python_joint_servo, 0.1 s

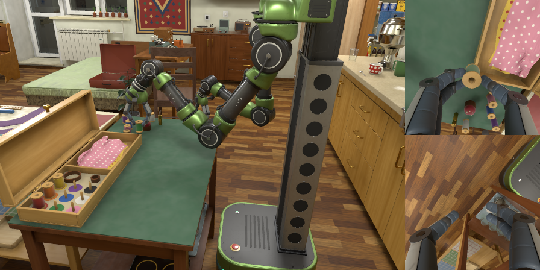R joints 26 -10 125 -14 -77 -159, 399 -406 709, 1 0 -100, -67 74 -1, 50, tips 0 -34 146, 12 32 147, -12 33 147. L joints -14 25 112 -14 -100 -165, 592 122 882, 0 0 -100, 99 14 0, 23, tips 0 21 145, 12 -20 147, -12 -18 147. Torso joints 458. Base. Camera 172 1264 1371, 12 -90 -42, -99 -14 1
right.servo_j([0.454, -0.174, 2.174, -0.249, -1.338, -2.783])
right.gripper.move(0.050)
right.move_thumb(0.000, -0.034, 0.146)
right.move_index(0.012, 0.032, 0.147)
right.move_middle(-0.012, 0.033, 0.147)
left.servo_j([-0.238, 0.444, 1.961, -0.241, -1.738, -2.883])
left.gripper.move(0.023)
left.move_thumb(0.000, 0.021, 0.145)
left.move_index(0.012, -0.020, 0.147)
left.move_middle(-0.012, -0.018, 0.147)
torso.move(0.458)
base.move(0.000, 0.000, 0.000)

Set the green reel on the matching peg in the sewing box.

right.move_index(0.012, 0.033, 0.147)
left.servo_j([-0.110, 0.457, 1.966, -0.256, -1.759, -2.887])
left.gripper.move(0.009)
left.move_thumb(0.000, 0.015, 0.143)
left.move_index(0.012, -0.013, 0.145)
left.move_middle(-0.012, -0.013, 0.145)
